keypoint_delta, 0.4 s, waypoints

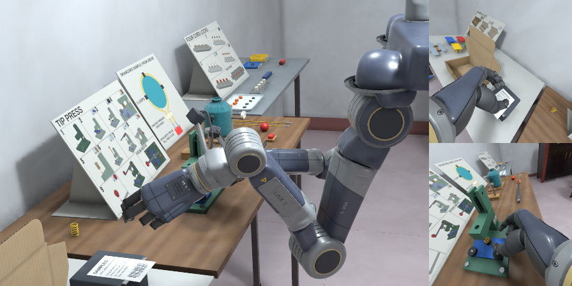R -59 647 1551, -69 62 37, 45 -2 89, 19, tips 14 23 124, 15 70 125, 7 44 74, -10 40 66, -21 39 59. L -171 503 1085, -54 62 57, 72 0 69, 33, tips 15 -23 125, 24 -71 126, 6 -71 125, -10 -40 66, -21 -39 59. Base. Camera 714, -2 33 94, 100 6 0

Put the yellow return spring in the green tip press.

R509490497502500504498500496t500501500i500500500m500500500r500500500l500500500 L500500500t500500500i500501500m500500500r500500500l500500500 B500500500
